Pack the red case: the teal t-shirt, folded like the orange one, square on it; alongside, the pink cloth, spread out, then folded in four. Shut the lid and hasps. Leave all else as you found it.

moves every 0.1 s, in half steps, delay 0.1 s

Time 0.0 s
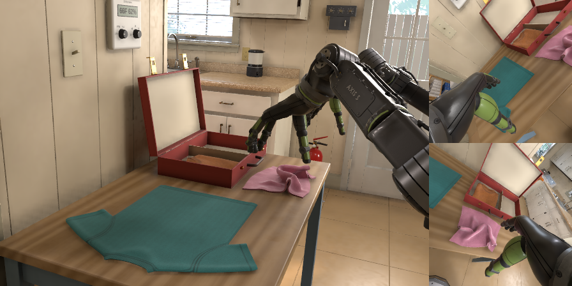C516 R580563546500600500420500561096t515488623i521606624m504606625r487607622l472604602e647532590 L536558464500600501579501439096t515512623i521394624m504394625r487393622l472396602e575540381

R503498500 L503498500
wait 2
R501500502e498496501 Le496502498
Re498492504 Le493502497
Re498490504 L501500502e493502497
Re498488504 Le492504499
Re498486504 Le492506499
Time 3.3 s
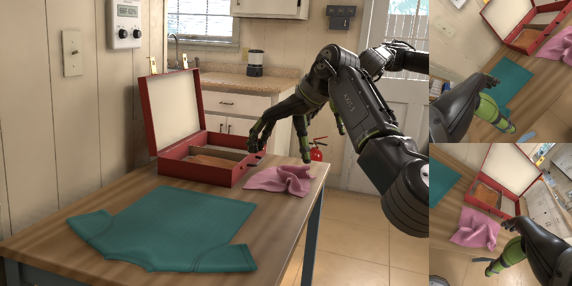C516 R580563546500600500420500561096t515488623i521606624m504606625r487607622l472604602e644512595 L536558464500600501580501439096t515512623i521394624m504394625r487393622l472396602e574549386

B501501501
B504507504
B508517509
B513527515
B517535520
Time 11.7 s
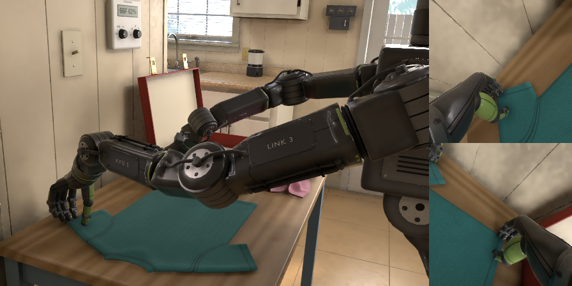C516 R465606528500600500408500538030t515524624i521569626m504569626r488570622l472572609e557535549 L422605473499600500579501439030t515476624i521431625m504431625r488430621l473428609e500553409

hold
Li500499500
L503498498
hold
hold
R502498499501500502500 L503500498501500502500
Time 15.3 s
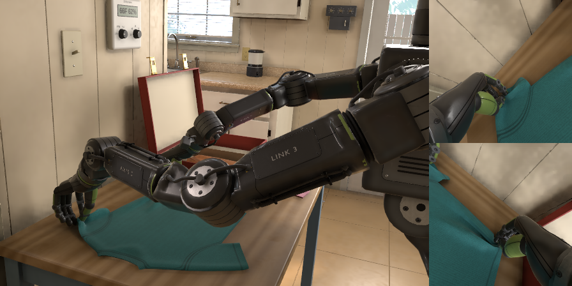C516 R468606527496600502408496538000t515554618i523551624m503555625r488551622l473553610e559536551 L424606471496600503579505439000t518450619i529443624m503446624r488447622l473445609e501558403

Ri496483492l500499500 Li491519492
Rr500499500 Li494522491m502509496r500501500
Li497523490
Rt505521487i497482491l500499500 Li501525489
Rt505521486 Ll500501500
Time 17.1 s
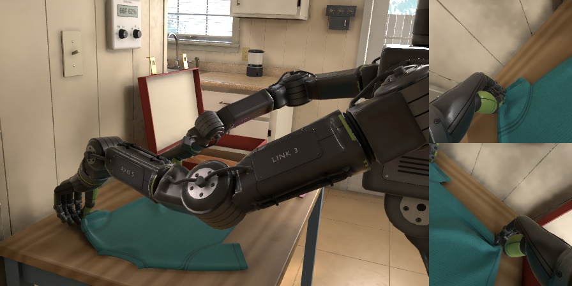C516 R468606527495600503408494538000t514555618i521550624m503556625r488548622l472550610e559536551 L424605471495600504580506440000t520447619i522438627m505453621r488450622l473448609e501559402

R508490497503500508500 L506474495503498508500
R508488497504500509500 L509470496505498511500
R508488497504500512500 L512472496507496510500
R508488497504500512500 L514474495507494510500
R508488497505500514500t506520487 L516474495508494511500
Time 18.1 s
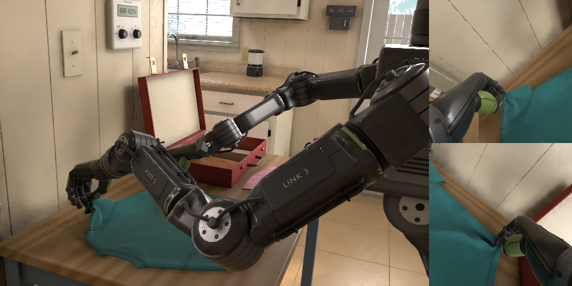C516 R471601526473596511412471536000t514556617i521549624m503557626r488548622l472550610e565536555 L431592468475596515582529450000t520447619i523438627m505453621r488450622l473448609e507568388

R506496495502500506500e463422483 L526480491505494511500
R505496504e474446484 L517488493504496505500
L506496498501498502500
R503498500
L503498500
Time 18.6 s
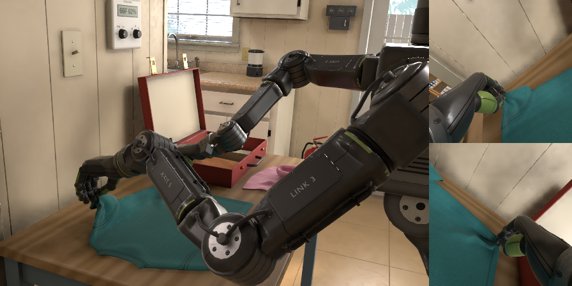C516 R471601525469594513413467536000t514556617i521548623m503557627r488548622l472550610e558522552 L435590467468593517582536455000t520447619i523438627m505453621r488450622l473448609e511572385

hold
hold
L502498499
hold
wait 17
R505492496499500498500 L512490496502498503500
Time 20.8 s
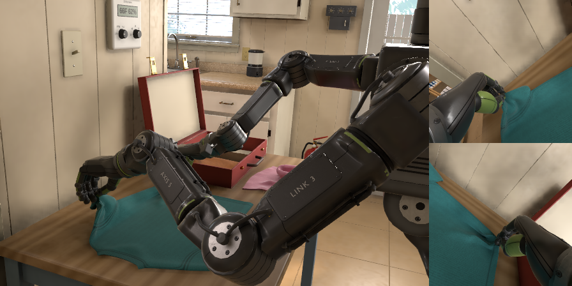C516 R471601526470594513413467536000t513556617i521547623m503558627r488548622l472550610e558522552 L435589467468593517582536455000t520447619i523438627m505453621r488450622l473448609e511572385

R508486494498500497500 L521484492505494506500
R511484495498500494500 L526482491506492508500
R511486495498500494500 L529484492506494508500
R511490495496498495500 L529488492503494508500
R511492495496498495500 L527492490503492508500
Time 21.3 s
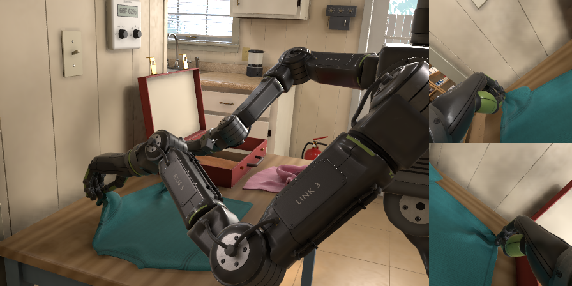C516 R473598524473596511412471536000t513556617i521547623m503558627r488548622l472550610e559519553 L439586465463591519581542460000t520447619i523438627m505453621r488450622l473448609e514576382

R512494496499500496500 L529494489503492508500
R512494496 L529496489503494508500
R511494495500500497500 L529496489502494506500
R511496495498500497500 L531498488502492506500e517516493
R511498495498500497500 L530502491502490503500e516516495
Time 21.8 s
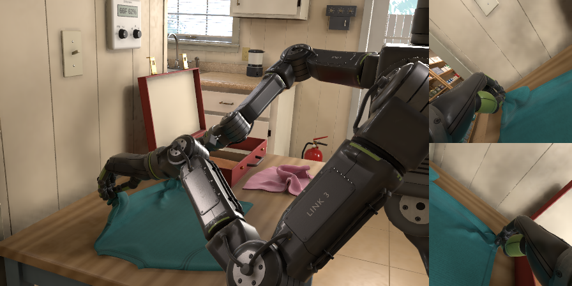C516 R476597523476597510410474536000t513556617i521547623m503558627r488548622l472550610e560517554 L447585463455588518581548467000t520446619i523438627m505453621r488450622l473448609e521580380

R512500496498500497500 L530506491501490502500
R512500496 L529506492500490500500
R512502496500500497500 L530512491500490500500
R511502495499500496500 L529514492500490500500
R511502495 L527516490500490500500
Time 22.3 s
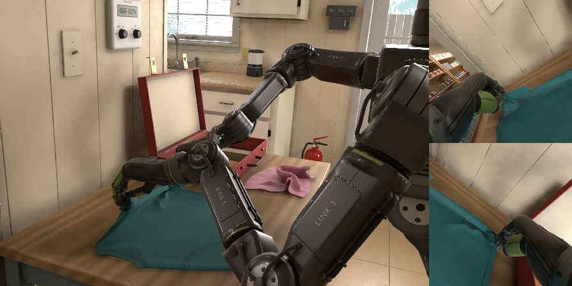C516 R479597522479597508410477537000t513556617i521547623m503558627r488548622l472550610e561516554 L454587460452587515583550475000t520446619i523438627m505453621r488450622l473448609e526585379

R511502495499500498500 L527516490500490500500
R511504495 L526518491498490501500
R509504496 L524518492498492501500
R509504496499500498500 L521518492500492500500
R509504496 L521520492500492500500
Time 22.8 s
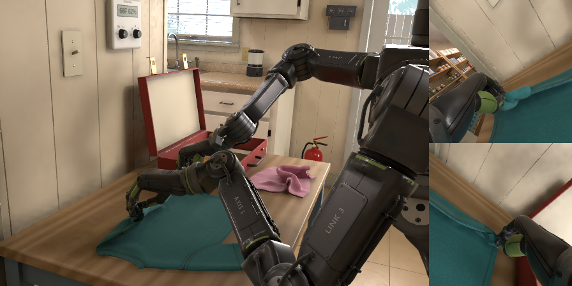C516 R481599521481598508409479537000t513556617i521547623m503558627r488548622l472550610e561517555 L461592457451586510585550482000t520446619i523438627m505453621r488450622l473448609e533589380

R508504497 L520520493500492500500
R508504497 L518520494500492500500
R508504497 L515516494500492500500
L511508495
hold
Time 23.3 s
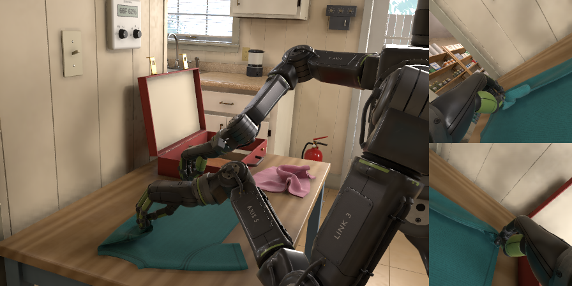C516 R483601520482598507409480537000t513556617i521547623m503558627r488548622l472550610e561518555 L466598456450587507586550489000t520446619i523438627m505453621r488450622l473448609e539592381

hold
hold
hold
R506498495500500497500 L500502500
R513500493 L500506500
R515500494499500498500 L500508500
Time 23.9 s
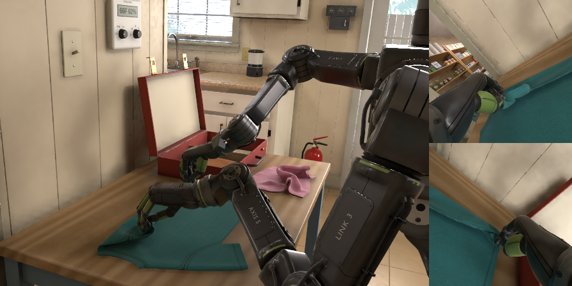C516 R484601520483598507409481537000t513556617i521547623m503558627r488548622l472550610e561518555 L466599455450587506586550489000t520446619i523438627m505453621r488450622l473448609e539592381

R514500495499500498500 L502508499
R513500493 L502506499
R514502492500500497500 L502506499e495496496
R513504493 L502506499
R511502495 L499506498
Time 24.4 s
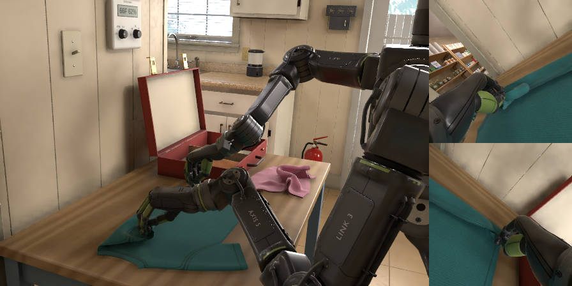C516 R488602519485599507409483537000t513556617i521547623m503558627r488548622l472550610e562518555 L466601455450587506586550489000t520446619i523438627m505453621r488450622l473448609e540592380

R509502496 L502506499
R508502497 L502504499
L502502499
hold
R502498499
hold
Ri499485492 Lm500502499
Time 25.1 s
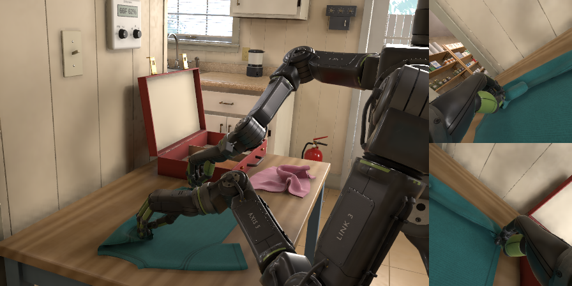C516 R489603518485599507409483537000t513556617i521547623m503558627r488548622l472550610e562519556 L465603455450587506586550489000t520446619i523438627m505453621r488450622l473448609e540592380

R503498498t505511494i499491495m501488494r500502500l500502500 L504498499t499486492i497523491m500499501r500498500l500498500
R505496496t503493503i500503500m501496497r499508500l500505500 L506496498t496504501i498511496m500492503r500494500l499494500
R508496497t502480507i500511502m501501498r500510500l500509500 L506496498t495518505i499504498m500488504r500492500l499492500
R506496498t503476507i501512502m502503498r500510500 L506496498t495522506i500502499m500485505r500491500l500493500
R505496496t504470508i500513503m501503498r500508500l500508500 L506494498t494526506i500501498m499483504r500493500l500493500
R505496496t506467507i500514503m501503498r500506500l500507500 L506494498t497517502i500496499m500489501r500494500l501493500
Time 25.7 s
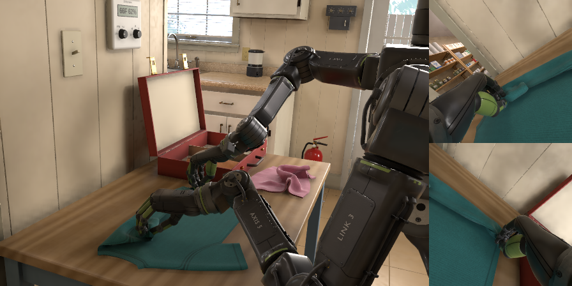C516 R490603518485599507409483537000t511546620i521552623m504561626r488559622l472559610e563519556 L467602455450587506586550489008t516463624i521440626m504441625r488440621l472440609e540592380

R505496496t502486502i500508501m500504500r500505500l500507500 L506496498t500506500i500496500m500496500r500496500l500494500
R506496498t499497500i500506501m500505501r500506500l500507500 L506496498t501502500i500494501m500497500r500495500l500494500
R506496498t498503499e499494498 L506496498
R506496498t499500499i500505500m500505500r500505500l500505500 L506496498t500503500i500495500m500496500r500495500l500495500
R505496496 L506496498
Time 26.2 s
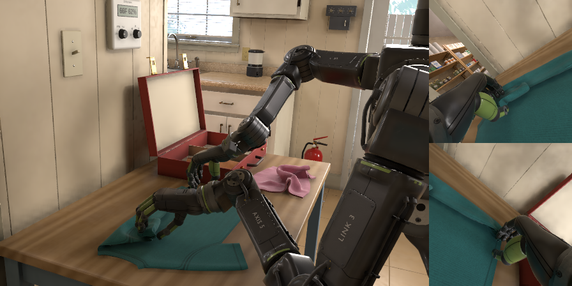C516 R491602517485599507409483537026t515525624i521566626m504567625r487568622l472569610e563518556 L468602455450587506586550489026t515474625i521433626m504433625r488433621l472430609e541592379

R506496498t500496500i500505500m500505500r500504500l500505500 L506494498t500504500i500496500m500496500r500495500l500496500
R506496498i500504500r500503500 L507494500t500503500i500497500m500497500l500497500
R505496496
Rr500501500 L503498498
Li500499500
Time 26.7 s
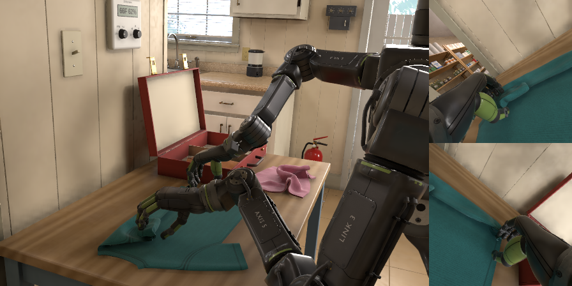C516 R492602517485599507409483537035t515522624i521572625m504572625r487572622l472575610e563517556 L469601455450587506586550489035t515478625i521428625m504428625r488427622l472425609e541592379

hold
L502498499
R503498498
R506498498 L502494499498500497500
R508500497 L503490498498500494500
R509502496499500498500 L504486499500500493500
R511502495 L506484498499500491500
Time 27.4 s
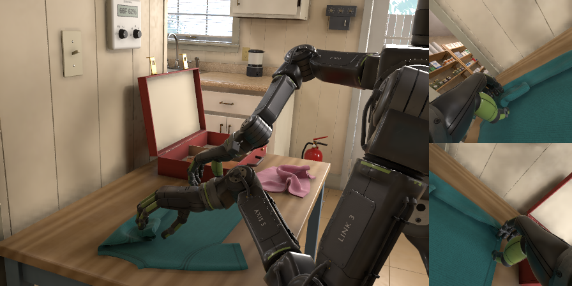C516 R493602516485599507409483537036t515522624i521572625m504572625r487573622l472575610e563518556 L469600455452588506587548489036t515478625i521428625m504428625r488427622l472425609e541592380

R514500495499500498500 L505482496499500491500
R515498494498500497500 L506482495499500491500
R515496494498500497500 L508480494499502488500
R514496492498500497500 L508476494499504486500
R517496493499500496500 L509474491498504484500
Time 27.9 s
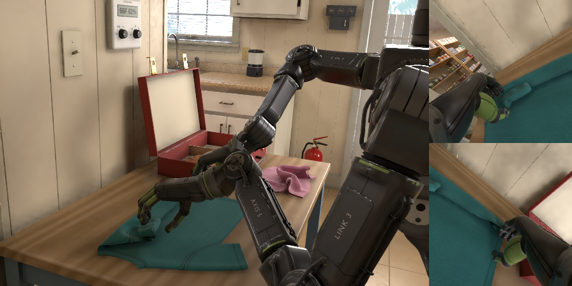C516 R496602515487599505408486537036t515522624i521572625m504572625r487573622l472575610e564518557 L471596454461592505591540488036t515478625i521428625m504428625r488427622l472425609e539592382

R519496492499500496500 L510472490497504482500
R519496492499500496500 L512474489497506482500
R519492492498500494500 L511474487497506485500
R519486492498500494500 L511476487497504485500
R519480492496500495500 L511478487497504485500
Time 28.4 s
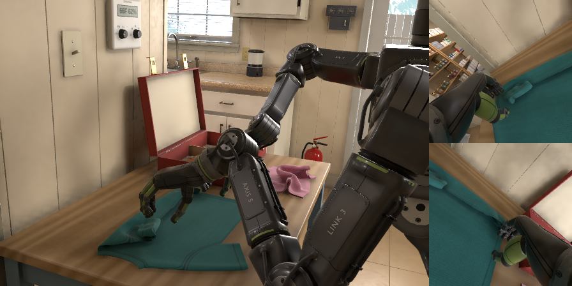C516 R501602513492600503408491538036t515522624i521572625m504572625r487573622l472575610e565516558 L474590452476597504595525482036t515478625i521428625m504428625r488427622l472425609e534590384

R519472492496500495500 L511482487496504488500e481490501
R519466492498500494500 L512482489497504490500
R516460491498500494500 L511484487497504490500
R516458491498500494500 L509484489497506490500
R515458494 L510486490499504491500
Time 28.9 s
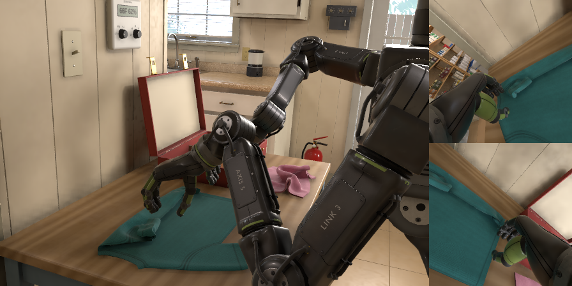C516 R506594511497600501407497538036t515522624i521572625m504572625r487573622l472575610e568511559 L477585449487599502597513478036t515478625i521428625m504428625r488427622l472425609e530588386

R514462495499500496500e510470500 L509488491499502491500
R509476496e504476499 L505492494
R505490496
hold
hold
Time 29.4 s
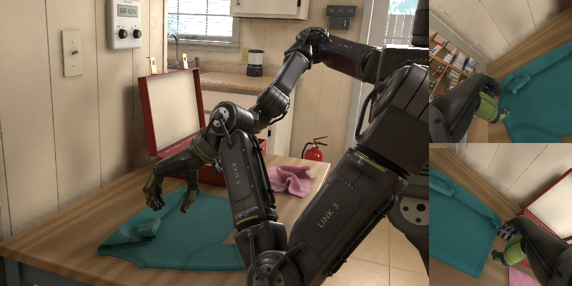C516 R509586510500600500407500538036t515522624i521572625m504572625r487573622l472575610e570505559 L479583447493600501597507476036t515478625i521428625m504428625r488427622l472425609e528587386

hold
hold
B496500500
B487500499
L505498496500502500500 B479500499
B479500499
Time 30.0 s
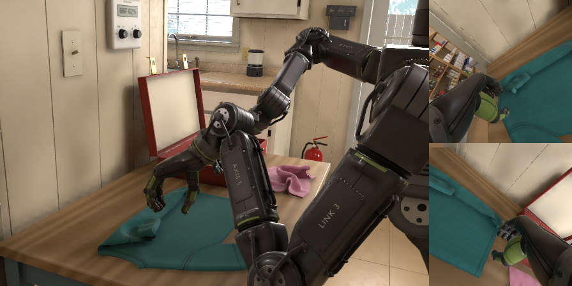C516 R510587510500600500408500538036t515522624i521572625m504572625r487573622l472575610e572505558 L480584447494600501597506476036t515478625i521428625m504428625r488427622l472425609e530587386

hold
hold
R486506505499500498500
hold
hold
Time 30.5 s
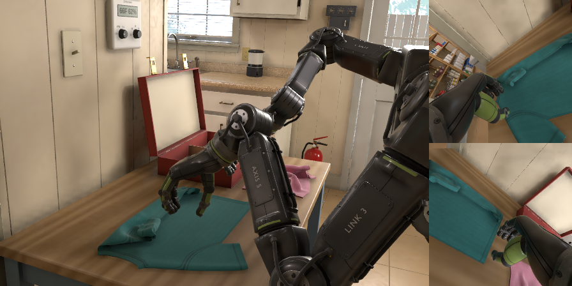C516 R516587507500600500408500538036t515522624i521572625m504572625r487573622l472575610e577505556 L486583444493600501596507475036t515478625i521428625m504428625r488427622l472425609e535587383

hold
L509494496
hold
hold
hold
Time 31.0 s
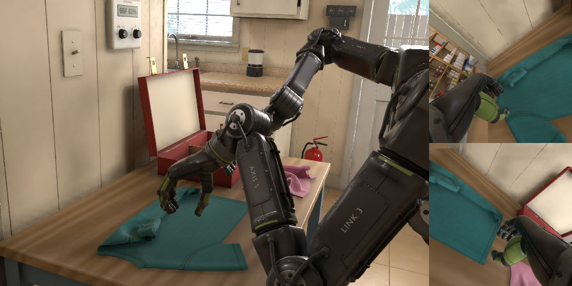C516 R516586507499600500408499538036t515522624i521572625m504572625r487573622l472575610e577505557 L487583444493600501596507475036t515478625i521428625m504428625r488427622l472425609e535587383

hold
L503494500501502502500
L506486505502506506500e484490485
L507478513502512513500e469478468
L513474518502520516500e461466457
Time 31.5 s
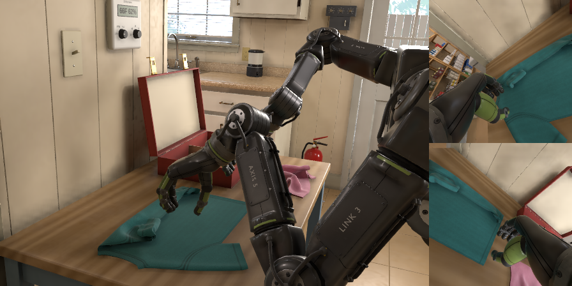C516 R516587507500600500408500538036t515522624i521572625m504572625r487573622l472575610e577505557 L486582445492600502596509473036t515478625i521428625m504428625r488427622l472425609e533586382

L520474518503524515500e453456445
R502498499 L531482512504526512500e450444435
L541496502500528507500e454436427
L549508489497526500500e460428425
L556520475497522492500e469424423
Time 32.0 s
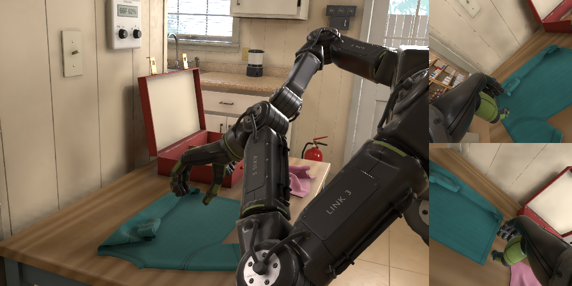C516 R516587507500600500408500538036t515522624i521572625m504572625r487573622l472575610e577505557 L492578449479598506585521452036t515478625i521428625m504428625r488427622l472425609e521573367

L556528462495518486500e479424424
L553530454494512482500e491430433
L546526454494506482500e498440442
L538522460495502484500e501452457
L528514470496500488500e502468472
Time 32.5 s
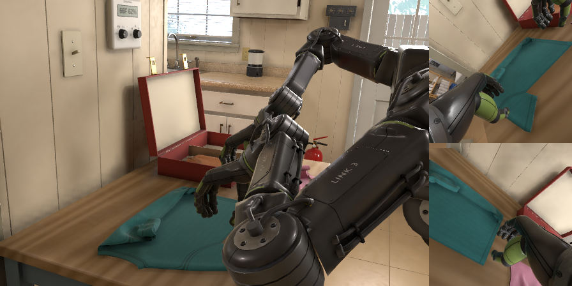C516 R516586507500600500408500538036t515522624i521572625m504572625r487573622l472575610e577504557 L506585440491600504579509440036t515478625i521428625m504428625r488427622l472425609e516554348

L515506484497500492500e501484484
hold
hold
hold
hold
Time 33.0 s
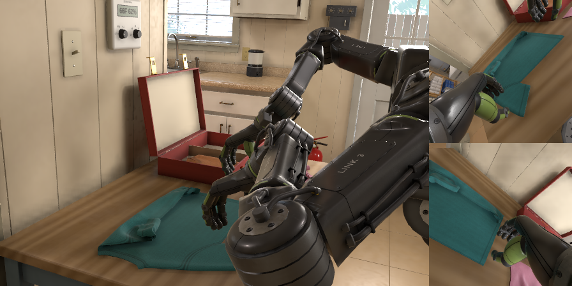C516 R516587507500600500408500538036t515522624i521572625m504572625r487573622l472575610e577505557 L510587435497600502579503439036t515478625i521428625m504428625r488427622l472425609e517549344

R508506497r500499500l500499500 L504508499i500501500m500501500r500501500l500501500
R513516493501500502500t500501500i500499500r500498500l500498500 L507520500t500498500r500502500l500502500
R514524492t501506499i500497499m500498499 L508528501t501494499i500503500m500502500
R514530492502500503500t500503500i500496500m500496500r500497500l500497500 L507532503t500497500i500503500m500503500r500503500l500503500
R514534492501500504500t501509498i500495499m500497499 L507534503t501492498i500504499m500503499
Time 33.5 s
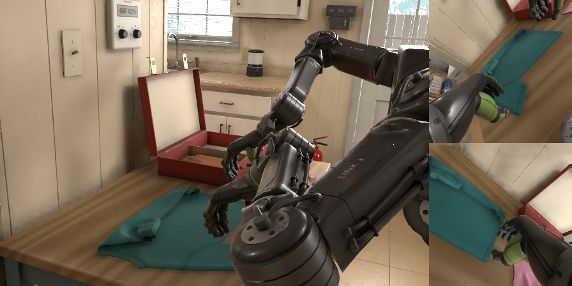C516 R518591506499600501408499538031t515525624i521571625m504571625r487571622l472573610e576507556 L511592436498600502580503439031t515475624i521430625m504429625r488429621l472427609e518551344

R513536493t500500501i500499500m500498500 L508534501t500501500i500501500m500501500
R510536497501500502500t500508498i500496499m500498499 L508532501503500500500m500501500
R509534499t499496501i500502501m500501501 L506528501t499503501
R504526499i500501501m500500501 L503522500
R502520499t500495501 L503516500
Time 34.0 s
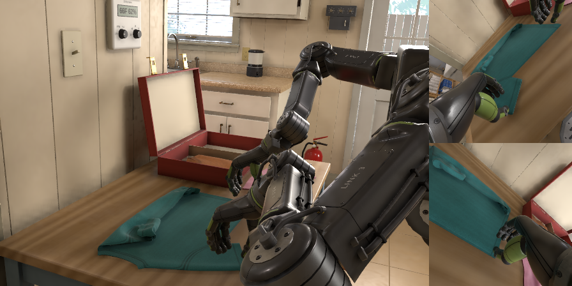C516 R520601505497600501408497538025t515528624i521568625m504569625r487569622l472571610e574515556 L512601436497600503580504440029t515475624i521431625m504432625r488431621l472429609e521556343

R502512499 L503508500
hold
hold
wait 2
R503502500 L502502499
R503506500 L502506499
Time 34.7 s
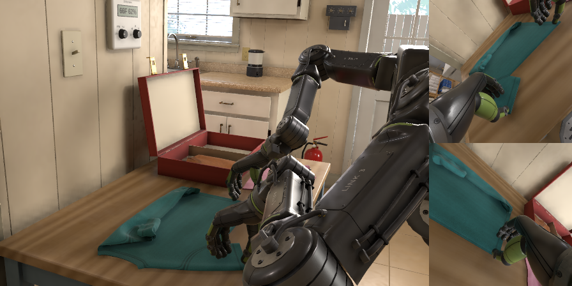C516 R520603505497600501408497538028t515525624i521568626m504568626r487569622l472571610e573517556 L512603436497600503580504440028t515475624i521431625m504432625r488431621l472429609e522557343

R503508500 L503508500498500501500
R502508499 L503508500
R500508500 L502508499
R500506500 L502506499
R502498499 L502498499
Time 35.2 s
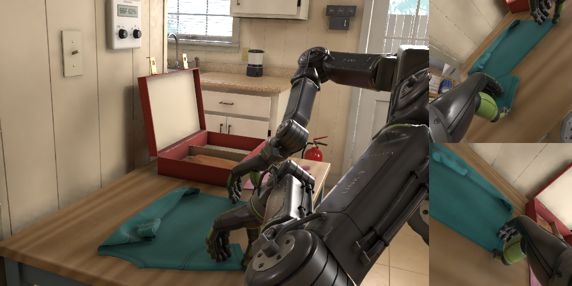C516 R520606505497600501408497538028t515525624i521568626m504568626r487569622l472571610e573519555 L512605436497600502580504440028t515475624i521431625m504432625r488431621l472429609e522558343

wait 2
R503498500
hold
Lt501501500
hold
R500500500 L503500500
R501502502 L503502500
